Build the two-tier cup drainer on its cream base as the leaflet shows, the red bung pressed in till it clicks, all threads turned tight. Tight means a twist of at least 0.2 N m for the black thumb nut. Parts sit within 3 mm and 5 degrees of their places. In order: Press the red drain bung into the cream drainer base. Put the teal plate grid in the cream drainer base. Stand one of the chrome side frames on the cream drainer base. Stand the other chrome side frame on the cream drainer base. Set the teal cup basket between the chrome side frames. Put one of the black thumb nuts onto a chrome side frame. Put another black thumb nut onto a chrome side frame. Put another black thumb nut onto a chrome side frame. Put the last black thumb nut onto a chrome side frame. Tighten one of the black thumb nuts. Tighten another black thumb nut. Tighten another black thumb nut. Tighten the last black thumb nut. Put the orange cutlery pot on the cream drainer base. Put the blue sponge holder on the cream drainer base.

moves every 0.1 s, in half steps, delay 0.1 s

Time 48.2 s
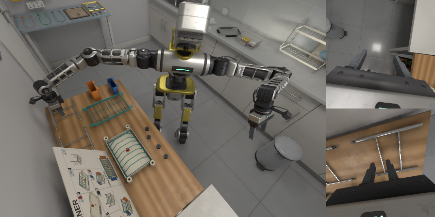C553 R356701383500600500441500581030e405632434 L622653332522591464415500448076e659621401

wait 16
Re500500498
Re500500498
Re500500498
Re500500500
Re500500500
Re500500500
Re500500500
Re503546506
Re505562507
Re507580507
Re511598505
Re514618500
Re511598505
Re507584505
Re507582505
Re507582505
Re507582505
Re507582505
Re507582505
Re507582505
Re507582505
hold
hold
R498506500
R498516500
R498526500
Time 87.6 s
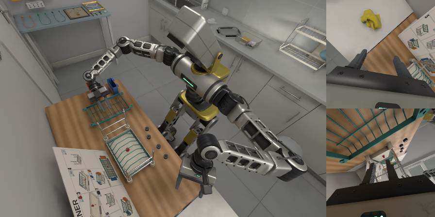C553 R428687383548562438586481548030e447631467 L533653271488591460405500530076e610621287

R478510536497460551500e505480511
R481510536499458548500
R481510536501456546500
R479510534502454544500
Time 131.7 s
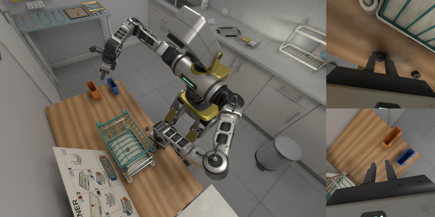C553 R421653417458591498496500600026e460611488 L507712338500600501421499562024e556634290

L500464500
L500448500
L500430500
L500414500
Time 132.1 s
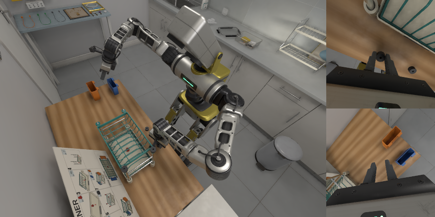C553 R421653417458591498496500600026e460611488 L507705338500600501421499562024e557631289

L497406501498502499500e507448500
L493404503e501446506
L482410509500506500500e489452512
L469418518500510500500e476460518
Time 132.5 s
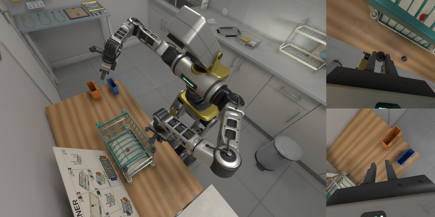C553 R421653417458591498496500600026e460611488 L506685338499600500422500563024e559620289

L456428526501514498500e461464527
L446434531501516498500
L439436534500518500500
L438438536499518502500
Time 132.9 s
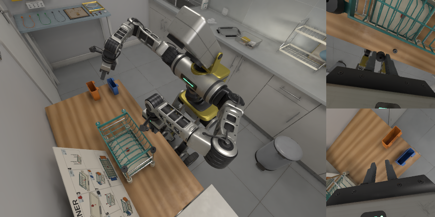C553 R421653417458591498496500600026e460611488 L497668343500600501428500570024e551612295

L438444536499520502500
L436450534500520500500
L434462538500520500500
L433474539499520502500
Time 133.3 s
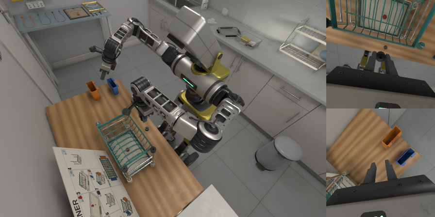C553 R421653417458591498496500600026e460611488 L483655351500600500440500580024e539607305

L435482536501520503500
L442488533501518503500
L450494529500516500500
L456496526500514500500
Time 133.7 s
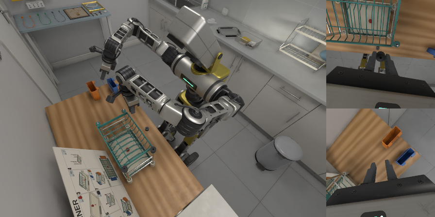C553 R421653417458591498496500600026e460611488 L468651360500600500454500589024e526606321

L462496521499510502500
L470496516499508502500
L478496512500508500500
L484498509
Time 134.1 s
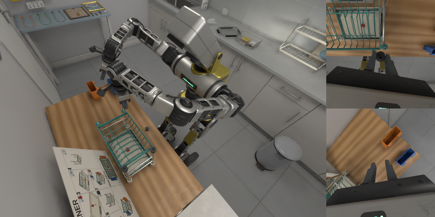C553 R421653417458591498496500600026e460611488 L461650364500600500460500592024e522607328

L489500505501502503500
L493500503499502502500
L497500501500502500500
L499500502
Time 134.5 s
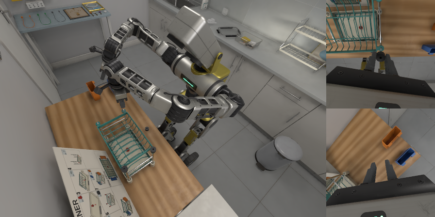C553 R421653417458591498496500600026e460611488 L458650365500600500463500593024e521607331

hold
hold
L500508500
L500518500
L500528500
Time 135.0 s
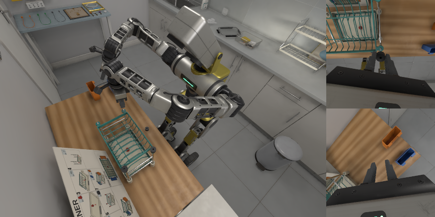C553 R421653417458591498496500600026e460611488 L458650366500600500463500593024e521607331

L500536500
L500534500
L500526500
L500520500
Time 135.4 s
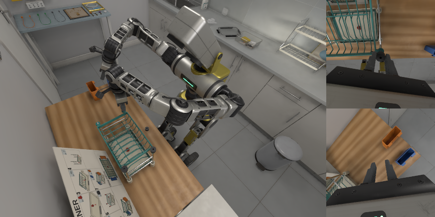C553 R421653417458591498496500600026e460611488 L458657366500600500463500593024e520611329

L500518500
L500512500
L500508500
hold
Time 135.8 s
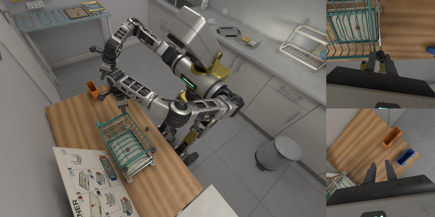C553 R421653417458591498496500600026e460611488 L458661366500600500463500593024e520612329

hold
hold
R500500500500500500516 L500502500500500500517
hold
hold
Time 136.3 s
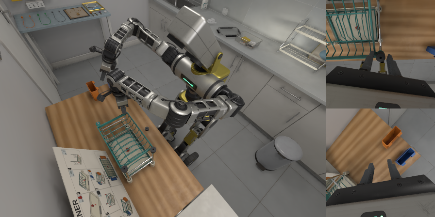C553 R421653417458591498496500600042e460611488 L458661366500600500463500593041e520612328

L500500500
L500496500
L500490500
R505502496 L501478498
R511506491501496498500 L505464496498498499500
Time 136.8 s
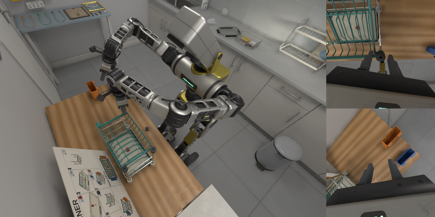C553 R421653417458591498496500600042e460611488 L458660366500600500463500593041e520612329

R526510479503492495500 L513458484497496501500
R544518467506490492500 L526458469496492502500
R560524453507486490500 L540468450494486501500e537470452
R570528446506482487500 L552480433492482502500
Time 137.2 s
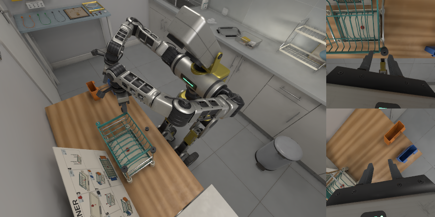C553 R427655412461592498491498600042e459609484 L461652362499600498460501592041e523607326

R577530443507482486500e483468446 L560490425491480503500
R577530443507482486500e484468437 L562496421491480503500
R578530441506480484500e484474434 L562498421492478504500
R577530443506480484500 L562498421492478504500
